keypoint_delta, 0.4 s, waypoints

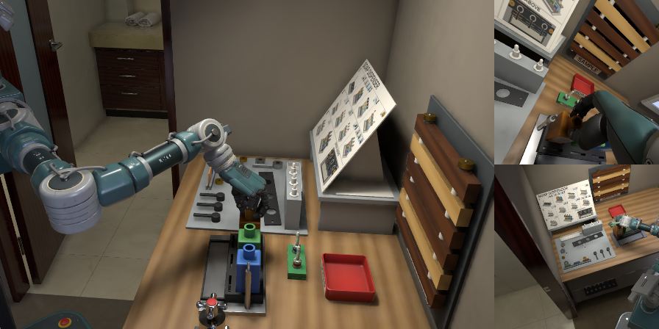R 22 617 912, 2 100 1, 96 -1 -26, 17, tips 15 31 124, 24 62 125, 6 63 124, -10 43 56, -22 42 51. Base. Camera 750, 1 47 88, 100 -2 0

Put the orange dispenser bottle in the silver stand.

R500498501513501497489501504t500499500i501501500m499500500r500500500l500500500 B500500500
